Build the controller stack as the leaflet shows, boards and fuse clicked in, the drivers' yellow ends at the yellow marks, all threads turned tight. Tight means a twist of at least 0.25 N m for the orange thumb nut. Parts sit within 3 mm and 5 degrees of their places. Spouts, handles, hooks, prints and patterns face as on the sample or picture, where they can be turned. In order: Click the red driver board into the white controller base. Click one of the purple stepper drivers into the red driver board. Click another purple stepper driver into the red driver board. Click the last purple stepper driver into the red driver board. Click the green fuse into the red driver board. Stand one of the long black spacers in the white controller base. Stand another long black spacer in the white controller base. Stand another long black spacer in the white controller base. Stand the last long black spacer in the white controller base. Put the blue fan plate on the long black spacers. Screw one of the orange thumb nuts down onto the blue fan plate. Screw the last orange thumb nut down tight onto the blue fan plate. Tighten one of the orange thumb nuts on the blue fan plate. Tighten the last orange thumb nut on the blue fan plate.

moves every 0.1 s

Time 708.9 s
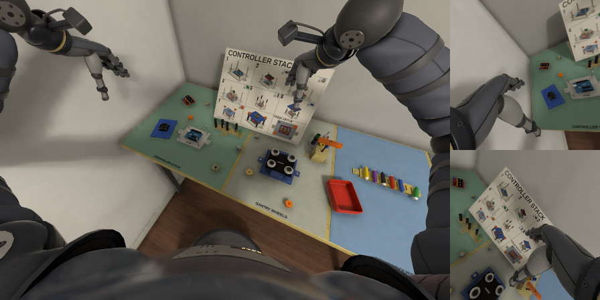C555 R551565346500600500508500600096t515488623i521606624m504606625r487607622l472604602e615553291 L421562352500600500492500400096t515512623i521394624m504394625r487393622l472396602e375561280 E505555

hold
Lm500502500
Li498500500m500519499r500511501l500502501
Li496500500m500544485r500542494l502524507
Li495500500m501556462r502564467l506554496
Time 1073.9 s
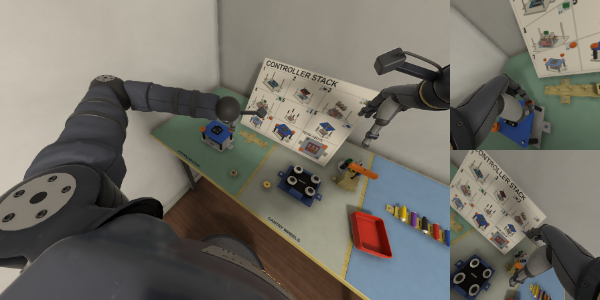C553 R591566318500600500545500589096t515488623i521606624m504606625r487607622l472604602e630553243 L509613365501600509495509400000t521464623i518447623m507455562r490457556l478458551e427557338 E527553

Lt497485494i501512495
hold
Li501506498
hold
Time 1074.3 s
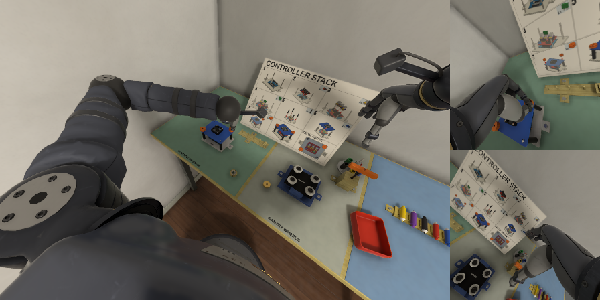C553 R591566318500600500545500589096t515488623i521606624m504606625r487607622l472604602e630553243 L509613365501600508495508400000t520462622i518452621m507455562r490457556l478458551e427557338 E527553

hold
L500500500500500500500i501506497
hold
L499501501
Lt498486495i501509496
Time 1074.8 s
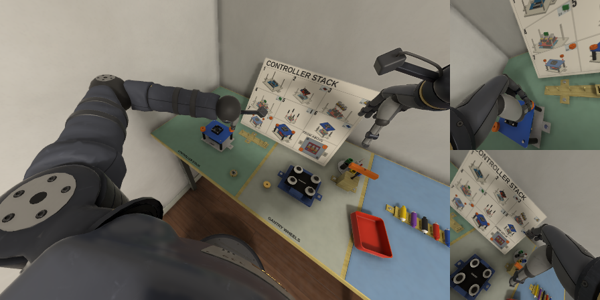C553 R591566318500600500545500589096t515488623i521606624m504606625r487607622l472604602e630553243 L509613365501600509495509401000t519461622i518451622m507455562r490457556l478458551e427557338 E527553

Lt499487495i501509496
Lt498489496i501507497r500499499
Lt498493497i501504498
Lt497502499i499495501m500500502r500501502l501501502
Lt497513501i498484503m500503506r500501505l501502507
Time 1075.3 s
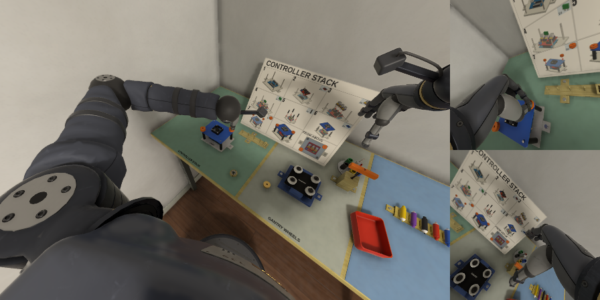C553 R591566318500600500545500589096t515488623i521606624m504606625r487607622l472604602e630553243 L509613365501600509495509400000t518460621i517447622m507455563r490458557l478459552e427557338 E527553

Lt496519503i497479504m500500508r500502509l501502508
Lt497520503m500501506r500502507
Lt498513502i499491501l500501503
Lt500503501m499500502r500500502
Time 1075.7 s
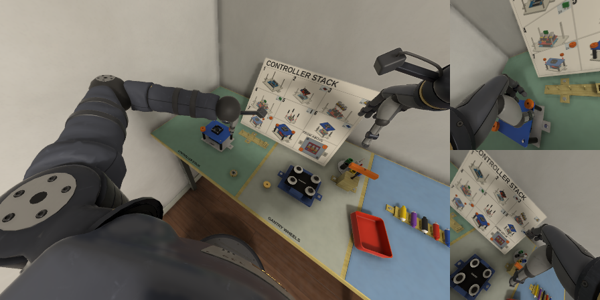C553 R591566318500600500545500589096t515488623i521606624m504606625r487607622l472604602e630553243 L509613365501600508495508400023t514480624i515428626m507457571r490460565l479461559e427557338 E527553

Lt501498500i500500499m499500502r500500501
Li500501500m500500502r500500501
Lt500498500i500501500m500500502
Lt500499500m500500502
hold
Lt500499500
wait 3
L499501500
L499502500
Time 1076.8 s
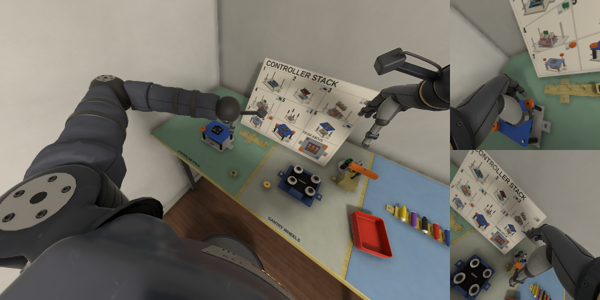C553 R591566318500600500545500589096t515488623i521606624m504606625r487607622l472604602e630553243 L509613365501600508495508400019t515477624i515428626m506457574r490460566l479461559e427557338 E527553

L499504500
L499505500
L499504500
L500503500
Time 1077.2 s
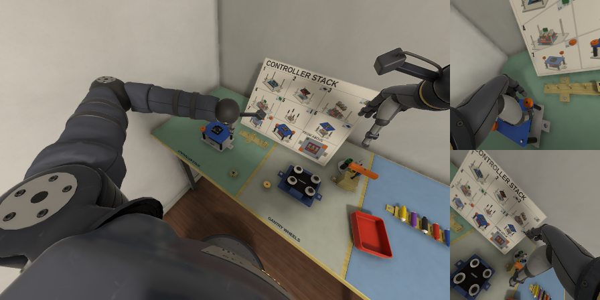C553 R591566318500600500545500589096t515488623i521606624m504606625r487607622l472604602e630553243 L509615365501600508495508400019t515477624i515428626m506457574r490460566l479461559e426558338 E527553

hold
hold
L500500500
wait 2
Lt500496500i500505500
hold
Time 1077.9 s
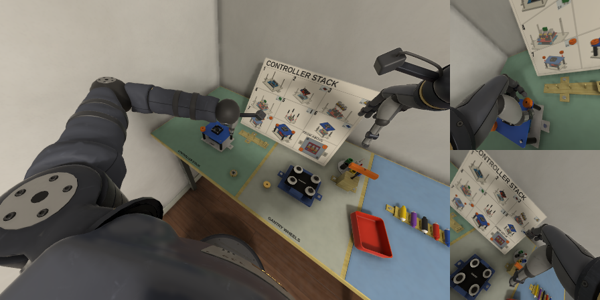C553 R591566318500600500545500589096t515488623i521606624m504606625r487607622l472604602e630553243 L509615365501600508495508400016t515475624i515430626m506457574r490460566l479461559e427559338 E527553

Lt500496500i500505500
Lt500496500i500505500
Lt500496500i500505500
Li500506500
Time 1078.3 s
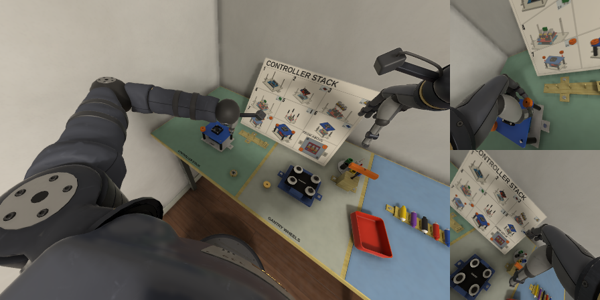C553 R591566318500600500545500589096t515488623i521606624m504606625r487607622l472604602e630553243 L509615365501600508495508400010t515471625i515435626m506457574r490460566l479461559e426559338 E527553

Lt500494499i501508498
Lt502479493i504523491m500500498r500500498l500500498
Lt504465484i507535482m500500497r500500497l501500497
Lt505460480i507538478
Lt506460480i507539478m500500497r500500497l501499497
Lm500500497r500500497
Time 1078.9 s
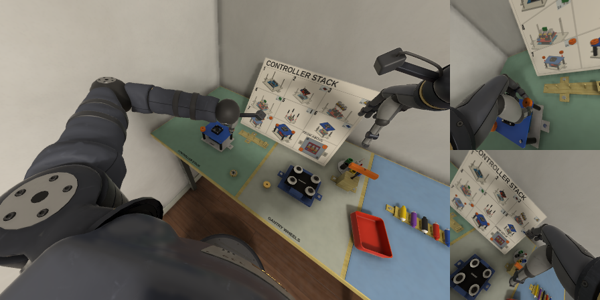C553 R591566318500600500545500589096t515488623i521606624m504606625r487607622l472604602e630553243 L509616365501600508495508400007t514469624i516438625m506456570r490460562l479460556e426559338 E527553

Lm500500497l501500498
Lm500500497r500500497l500500498
hold
Lm500500497r500499497l500500498
L499500500501505501500
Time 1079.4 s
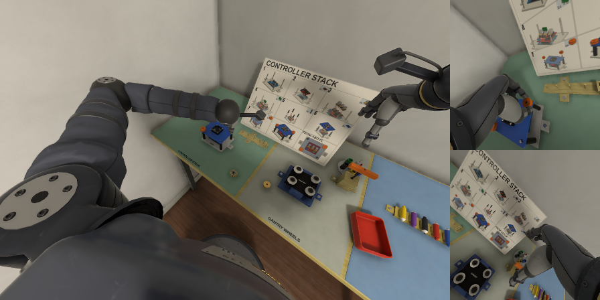C553 R591566318500600500545500589096t515488623i521606624m504606625r487607622l472604602e630553243 L509616365501600508494508401007t514469624i516438625m506456566r490460558l479460553e426559338 E527553

L499500501501512501500m500500497l500499498
L498500501500517500500
L498499501500519499500m500499498r499499499
L498499501500515499500
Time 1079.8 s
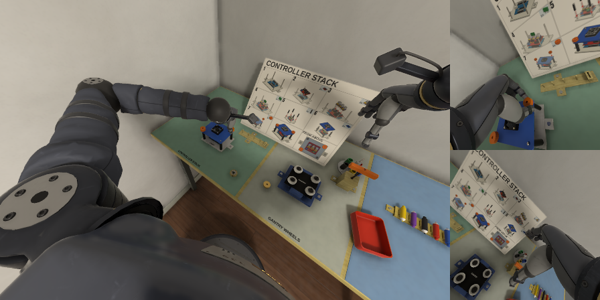C553 R591566318500600500545500589096t515488623i521606624m504606625r487607622l472604602e630553243 L508615365502600508471509405007t519469624i515438625m506456564r490459557l478459551e420558335 E527553

hold
L500500500501502500500t500462480r500499499l500499499
L500500500
L500499500500500500500
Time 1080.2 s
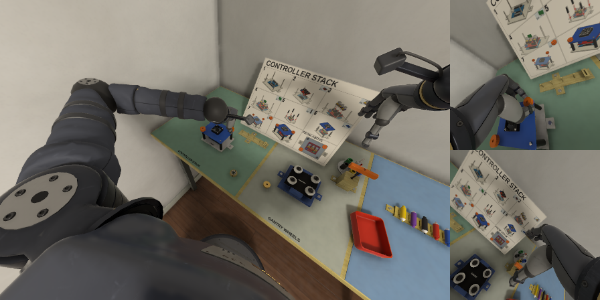C553 R591566318500600500545500589096t515488623i521606624m504606625r487607622l472604602e630553243 L508616365503600509467509406007t520468624i515438625m506455563r490458556l478458551e418558334 E527553

hold
hold
L500500501500507500500t498462481r500499500
L500500501500513500500
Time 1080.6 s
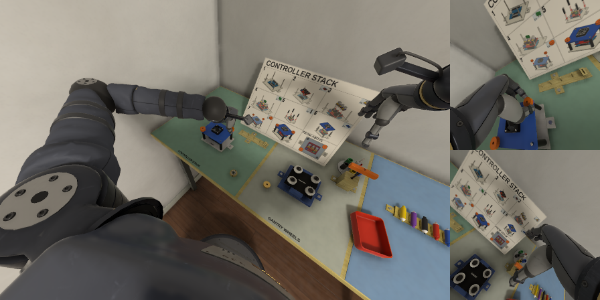C553 R591566318500600500545500589096t515488623i521606624m504606625r487607622l472604602e630553243 L508616365503600508461509408007t520468624i515438625m506455563r490457556l478458550e417557334 E527553

L499499501500510500500
hold
hold
Lt495462481
hold
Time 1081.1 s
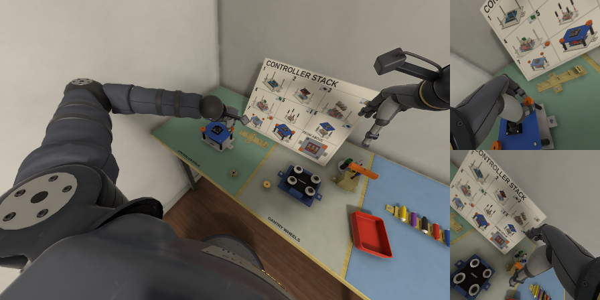C553 R591566318500600500545500589096t515488623i521606624m504606625r487607622l472604602e630553243 L508616365503600508456508411007t521468624i515438625m506455563r490457556l478458550e415557333 E527553

hold
L500500501500507500500t494462481i508540477e495495498
L499499502500513500500
L499499502501510499500
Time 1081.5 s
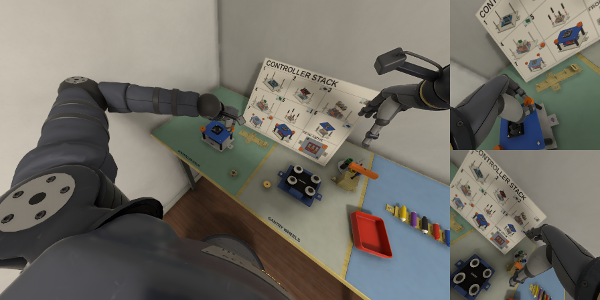C553 R591566318500600500545500589096t515488623i521606624m504606625r487607622l472604602e630553243 L508615365504600507447508416007t523468624i515438625m506455563r490457556l478458550e413555332 E527553

hold
L500499501500502500500t491462481
hold
hold
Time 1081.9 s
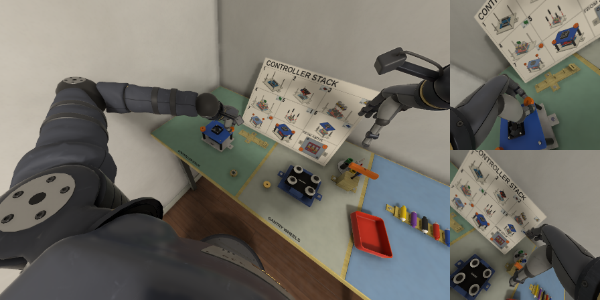C553 R591566318500600500545500589096t515488623i521606624m504606625r487607622l472604602e630553243 L508615365505600507445508417007t523468624i515438625m506455563r490457556l478458550e413555331 E527553

hold
L499500502501507500500t490462480i508541476
L499500502501513500500
L499499502500511500500
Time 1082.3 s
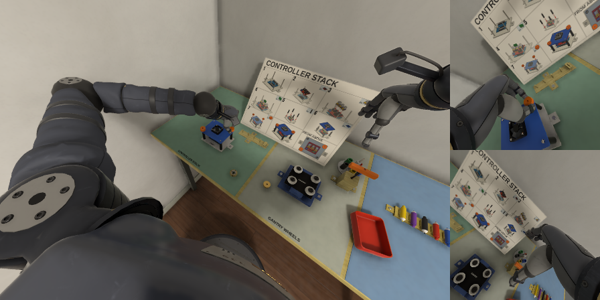C553 R591566318500600500545500589096t515488623i521606624m504606625r487607622l472604602e630553243 L508615366505600507437509423006t524468624i515438625m506455563r490457556l478458550e411555331 E527553

Lt488463481
hold
hold
L500500501500508500500
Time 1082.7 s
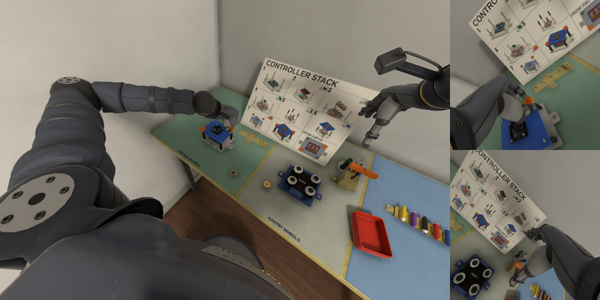C553 R591566318500600500545500589096t515488623i521606624m504606625r487607622l472604602e630553243 L508615366505600506435508424006t524468624i515438625m506455563r490457556l478458550e411555330 E527553

L500500502500514500500
L500499502501511500500
hold
hold
